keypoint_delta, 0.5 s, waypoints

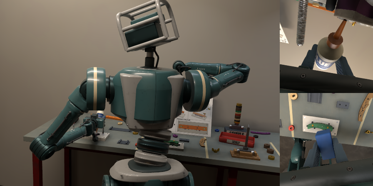R 205 361 1414, 0 100 1, 98 0 19, 30. L -207 485 1544, 18 0 98, -98 1 18, 39. Base. Camera 1388, 1 21 98, 100 -5 0

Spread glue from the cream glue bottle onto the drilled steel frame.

R500500500508499502491499499 L500496489506499500495499502 B500500500
